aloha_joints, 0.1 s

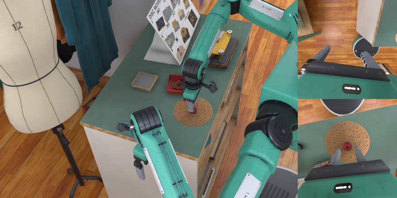R joints 99 8 -105 107 -85 75 86, 441 73 43, 0 -1 -100, -19 98 -1, 46. L joints -51 84 79 125 104 -115 33, 348 488 224, 0 0 -100, 0 -100 0, 110. Torso joints 608. Base. Camera -75 965 1209, 44 -52 -73, -82 -57 -9
[-0.883, 1.466, 1.387, 2.186, 1.819, -2.014, 0.572, 1.00, 1.736, 0.135, -1.824, 1.869, -1.479, 1.307, 1.505, 0.42, 0.608, 0.000, 0.000, 0.000]

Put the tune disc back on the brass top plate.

[-0.884, 1.466, 1.387, 2.185, 1.819, -2.014, 0.572, 1.00, 1.725, 0.133, -1.834, 1.864, -1.492, 1.299, 1.505, 0.42, 0.608, 0.000, 0.000, 0.000]
